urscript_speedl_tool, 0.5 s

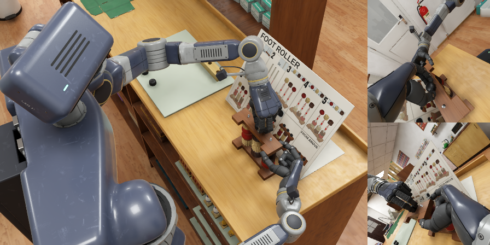R 169 976 660, -52 0 85, 85 0 52, 33, tips 15 14 124, 15 78 125, 6 45 63, -10 43 56, -22 42 51. L 136 952 737, 0 100 1, -31 -1 95, 22, tips 15 -28 124, 23 -65 125, 6 -65 125, -10 -42 56, -22 -42 51. Base. Camera 1972, -8 78 62, 100 10 0

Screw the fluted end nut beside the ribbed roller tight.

speedl(in_tool([0.000, 0.001, -0.001, 0.00, 0.00, 0.00]), a=5) # right
rq_move(207) # right
set_thumb([0.000, 0.000, 0.000]) # right
set_index([0.000, 0.000, 0.000]) # right
set_middle([0.000, 0.000, 0.000]) # right
set_ring([0.000, 0.000, 0.000]) # right
set_little([0.000, 0.000, 0.000]) # right
speedl(in_tool([-0.002, -0.002, -0.001, 0.02, 0.00, 1.58]), a=5) # left
rq_move(233) # left
set_thumb([0.000, 0.028, 0.010]) # left
set_index([0.003, -0.014, 0.005]) # left
set_middle([0.000, -0.013, 0.006]) # left
set_ring([0.000, 0.000, 0.000]) # left
set_little([0.000, 0.000, 0.000]) # left
set_base([0.000, 0.000, 0.000])
